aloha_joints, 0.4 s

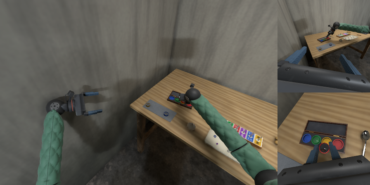R joints 28 33 -31 96 -160 70 36, 894 -309 72, 63 -5 -77, -8 -100 0, 34. L joints 4 14 15 117 85 -81 110, 672 266 236, 44 -88 -19, -88 -38 -29, 110. Torso joints 797. Camera 146 4 765, 76 4 -65, 5 -100 0
[0.077, 0.244, 0.258, 2.048, 1.485, -1.414, 1.927, 1.00, 0.489, 0.580, -0.543, 1.672, -2.793, 1.224, 0.627, 0.31, 0.797]

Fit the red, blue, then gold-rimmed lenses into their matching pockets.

[0.077, 0.244, 0.258, 2.047, 1.485, -1.414, 1.927, 1.00, 0.464, 0.614, -0.511, 1.630, -2.797, 1.181, 0.644, 0.22, 0.797]
